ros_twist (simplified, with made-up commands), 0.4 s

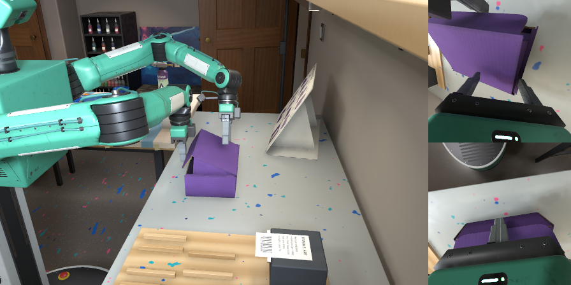R 506 137 75, 3 0 -100, -4 100 0, 0. L 640 218 103, 1 -40 -92, -1 92 -40, 88. Base. Camera 749 -879 598, -12 90 -41, 99 13 -2

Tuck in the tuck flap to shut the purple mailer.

right_twist: {linear: {x: 0.045, y: 0.002, z: 0.030}, angular: {x: 0.00, y: -0.17, z: 0.00}}
right_gripper: {position: 0.001}
left_twist: {linear: {x: 0.000, y: 0.000, z: 0.000}, angular: {x: 0.00, y: 0.00, z: 0.00}}
left_gripper: {position: 0.090}
cmd_vel: {linear: {x: 0.000, y: 0.000}, angular: {z: 0.000}}
